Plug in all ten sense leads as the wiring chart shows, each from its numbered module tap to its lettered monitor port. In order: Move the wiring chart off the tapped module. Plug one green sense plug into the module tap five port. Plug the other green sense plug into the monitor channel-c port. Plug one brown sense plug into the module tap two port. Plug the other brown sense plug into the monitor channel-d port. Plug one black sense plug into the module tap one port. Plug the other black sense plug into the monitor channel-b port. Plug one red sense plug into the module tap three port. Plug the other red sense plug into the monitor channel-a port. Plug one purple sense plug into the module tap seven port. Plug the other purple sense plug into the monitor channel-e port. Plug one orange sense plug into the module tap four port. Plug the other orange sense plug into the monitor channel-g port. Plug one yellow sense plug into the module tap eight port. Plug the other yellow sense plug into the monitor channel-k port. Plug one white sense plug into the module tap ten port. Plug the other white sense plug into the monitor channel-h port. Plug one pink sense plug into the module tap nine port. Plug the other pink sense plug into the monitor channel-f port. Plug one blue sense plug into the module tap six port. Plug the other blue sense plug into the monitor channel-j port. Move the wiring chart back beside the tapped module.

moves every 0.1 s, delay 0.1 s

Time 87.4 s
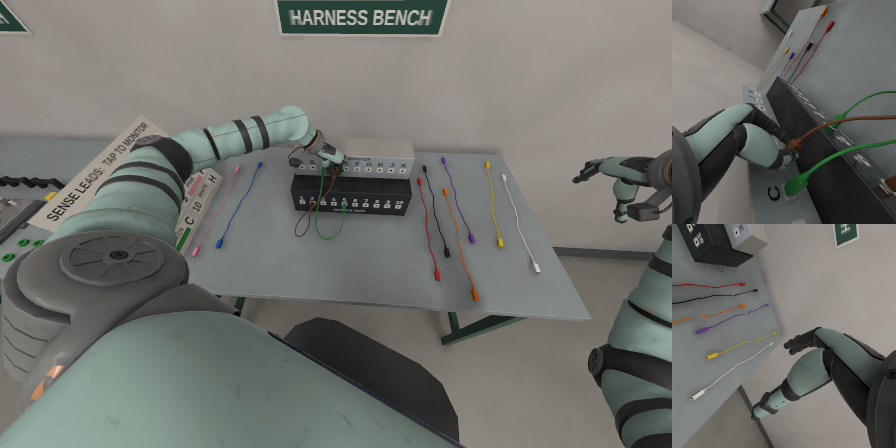C555 R622580321540592504490500600080t513490603i518589604m503590605e602594249 L497620382500598518400500502002t512471604i513452605m505462553e420566329 E526553

hold
L500499501501498500500
L499499503501497500500
L499498504501498500500
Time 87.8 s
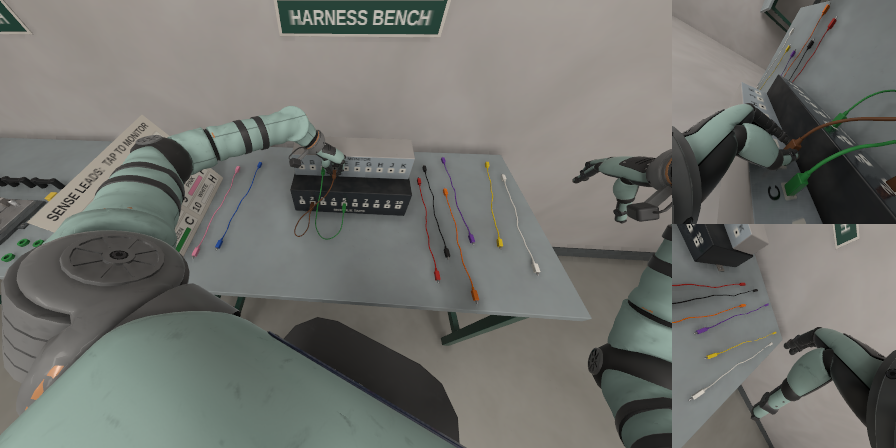C555 R622580321540592504490499600080t513490603i518589604m503590605e602594250 L497620383500598519400500500002t512471604i513452605m505462553e420566329 E526553

L500498505
L500499503
hold
hold
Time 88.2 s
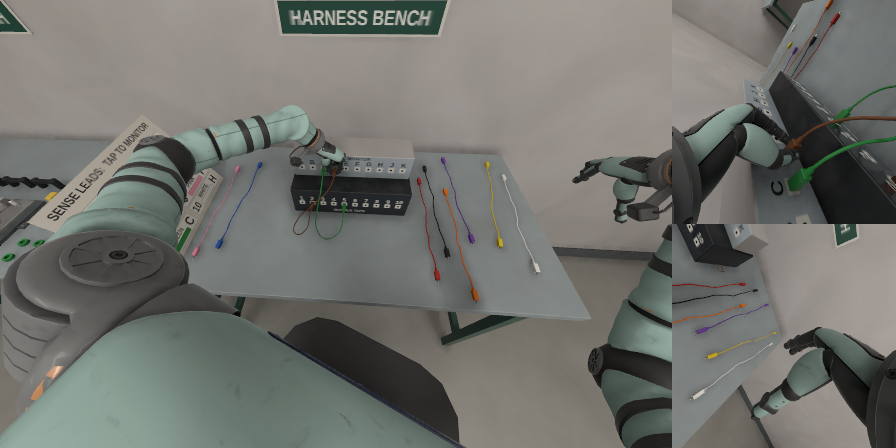C555 R622580321540592504490499600080t513490603i518589604m503590605e602594250 L497620385500598520400500499002t513471604i513452605m505462553e421566330 E526553

hold
L499499502t503483494i503516493
L498499504t504474488i505525487m500501501
L498499505t504469484i506530483
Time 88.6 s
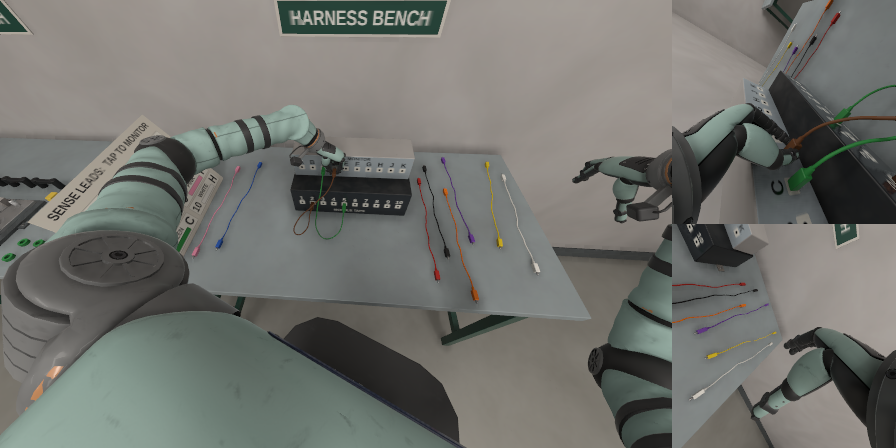C555 R622580321540592504490499600080t513490603i518589604m503590605e602594250 L497620386500598520400500499001t514471604i514453605m505462553e421566330 E526553

L498499506i506530482
L498500507m500500499
L497500507
L497500507
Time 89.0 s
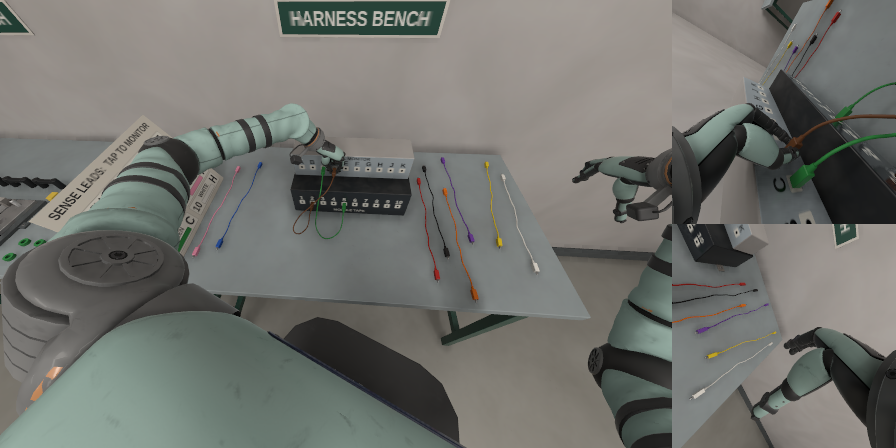C555 R622580321540592504490499600080t513490603i518589604m503590605e602594251 L496620387500598519400500500000t514470604i514452605m505462553e422567331 E526553

L497500507
L497499506
L497498505
L498499505
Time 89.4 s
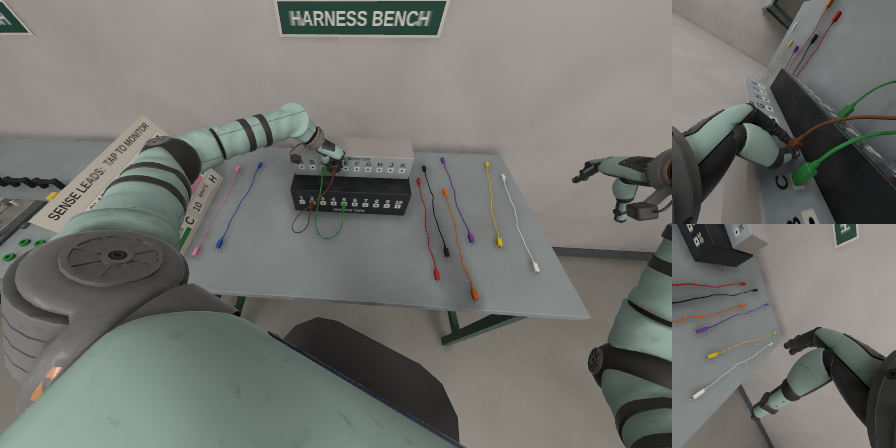C555 R622580321540592504490499600080t513490603i518589604m503590605e602594251 L496620388500598519400500500000t515470604i514452605m505462552e423567331 E526553

L498500505
hold
hold
hold
L499499501t500484494i502517493
